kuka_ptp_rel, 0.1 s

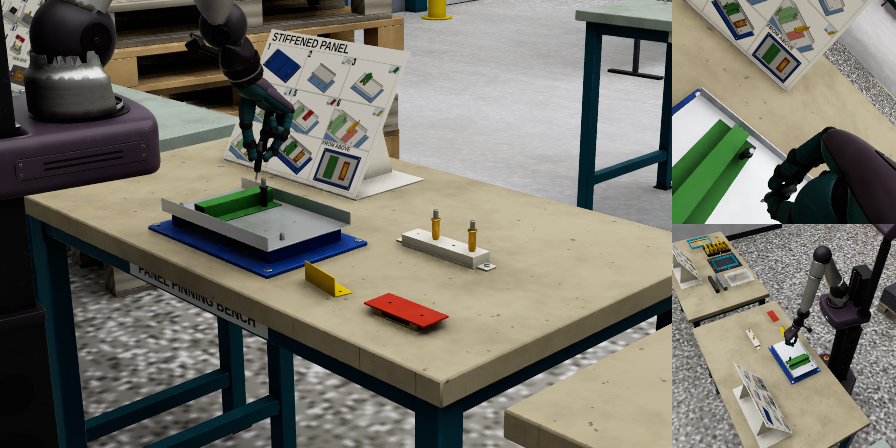R joints -16 31 7 129 57 -9 -51, 406 143 154, -19 -6 -98, 95 24 -20, 5, tips 15 36 124, 24 55 126, 6 58 125, -10 40 64, -21 39 58. Torso joints 851. Camera -414 -1499 653, 48 81 -32, 86 -51 -2

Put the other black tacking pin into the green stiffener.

PTP_REL {A1 -0.01, A2 2.15, A3 4.78, A4 2.04, A5 -4.34, A6 -7.11, A7 5.03}
GRIP(2.0)
